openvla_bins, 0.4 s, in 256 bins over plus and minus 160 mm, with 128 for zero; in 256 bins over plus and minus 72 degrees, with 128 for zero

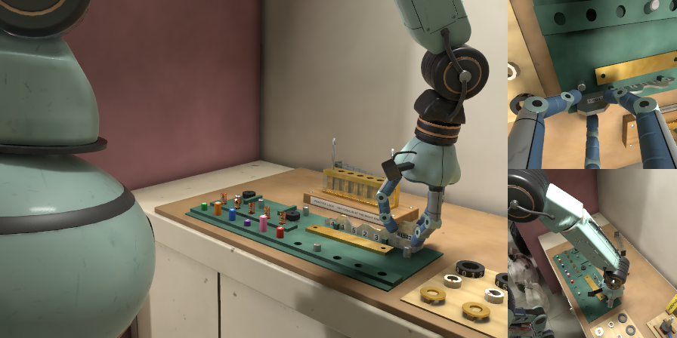R 244 93 815, -12 92 38, -13 -40 91, 35, tips 0 -26 146, 22 13 147, -22 13 147. Base. Camera 341, 1 -97 -26

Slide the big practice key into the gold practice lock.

128 128 128 128 128 128 44 128 132 128 125 125 128 131 125 128 128 128 128
